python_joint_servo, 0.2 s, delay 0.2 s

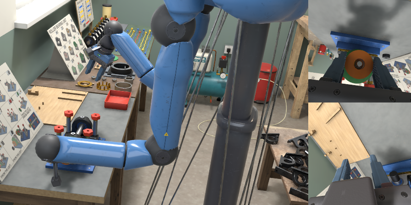R joints 10 6 126 0 -110 91, 492 -287 213, 37 -6 -93, -91 18 -37, 44. L joints 19 -7 101 50 -99 -92, 408 148 73, 14 -76 -64, 98 18 0, 55. Torso joints 717. Base. Camera -111 1217 832, 20 -89 -41, -96 -25 9
right.servo_j([0.173, 0.099, 2.200, 0.002, -1.915, 1.596])
right.gripper.move(0.044)
left.servo_j([0.327, -0.120, 1.768, 0.880, -1.729, -1.607])
left.gripper.move(0.055)
torso.move(0.717)
base.move(0.000, 0.000, 0.000)

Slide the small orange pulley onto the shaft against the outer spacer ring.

left.servo_j([0.320, -0.121, 1.770, 0.882, -1.725, -1.602])
left.gripper.move(0.045)
